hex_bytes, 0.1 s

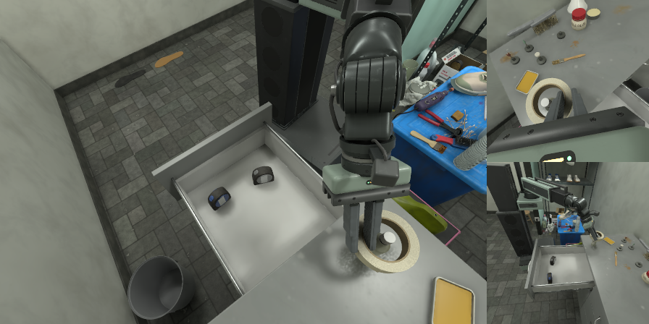R 159 432 85, 7 80 -59, -99 0 -12, 19. Camera 1351, -8 86 51, 100 10 0

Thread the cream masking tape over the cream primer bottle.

7AF7FF867800800800FF3
